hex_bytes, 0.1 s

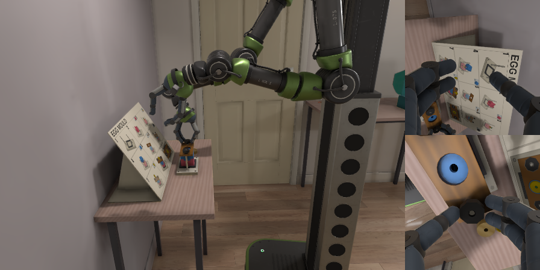R -88 448 1159, 0 100 0, -94 0 35, 29, tips 0 -23 146, 12 23 146, -12 22 146. L -138 234 821, -55 83 5, -82 -55 16, 39, tips 0 29 146, 12 -27 147, -12 -27 147. Camera 1362, -1 35 94, 100 4 0

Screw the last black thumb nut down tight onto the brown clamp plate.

8008008008017FE896D068007E98008007E08008007D7800800800800800800800B09800800800800800800800800800
